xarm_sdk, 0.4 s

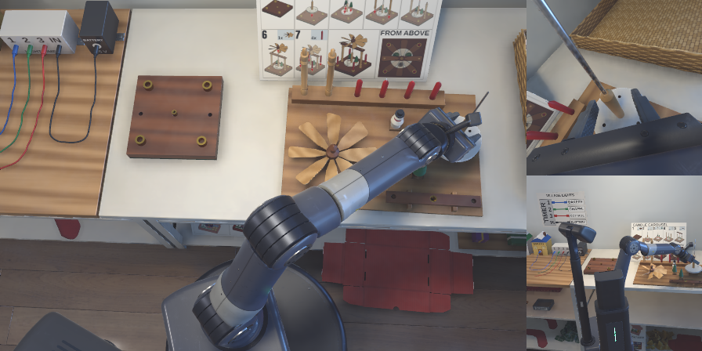R 289 -615 105, 26 -73 -63, -94 -34 1, 56. Base. Camera -74 -130 1156, 34 -3 -94, -27 -96 -7
arm.set_servo_cartesian([288.9, -615.4, 105.2, 179.5, -51.0, -69.8])
arm.set_gripper_position(431)
base.move(0.0, 0.0, 0.0)

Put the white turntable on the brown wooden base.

arm.set_servo_cartesian([289.1, -615.9, 104.8, 179.5, -51.0, -69.8])
arm.set_gripper_position(74)
